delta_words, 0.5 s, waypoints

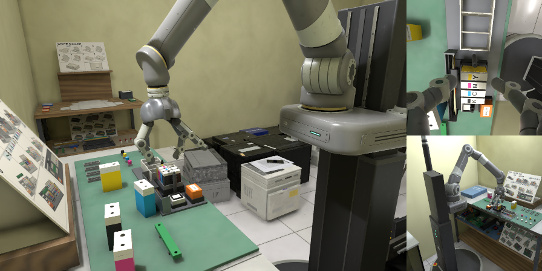R -126 280 768, 1 100 2, 89 -2 45, 56, tips 0 -41 176, 30 124 157, 0 38 178, -30 122 159. Camera 394, -1 28 96, 100 3 0

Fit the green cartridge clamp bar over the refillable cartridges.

R up 7 near 6 ccw 5 open 20t500487500i500501500m500513501r500502498
